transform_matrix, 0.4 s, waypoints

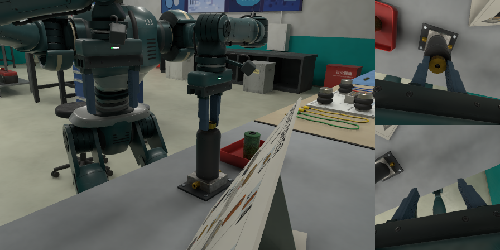R 468 -206 233, 0 -1 -100, 2 -100 1, 74. L 494 12 164, 0 -1 -100, 28 -96 0, 31. Base. Camera 1022 -421 381, -78 55 -31, 57 82 1
right matrix: 1.000 0.015 -0.002 0.468 0.015 -1.000 -0.010 -0.206 -0.002 0.010 -1.000 0.233; gripper: 0.074
left matrix: 0.959 0.285 0.000 0.494 0.285 -0.959 -0.005 0.012 -0.001 0.005 -1.000 0.164; gripper: 0.031
base: 0.000 0.000 0.000

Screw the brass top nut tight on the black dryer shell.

right matrix: 1.000 0.015 -0.001 0.468 0.015 -1.000 -0.011 -0.206 -0.002 0.011 -1.000 0.233
left matrix: 0.819 -0.573 -0.004 0.494 -0.573 -0.819 -0.004 0.013 -0.001 0.005 -1.000 0.164; gripper: 0.025
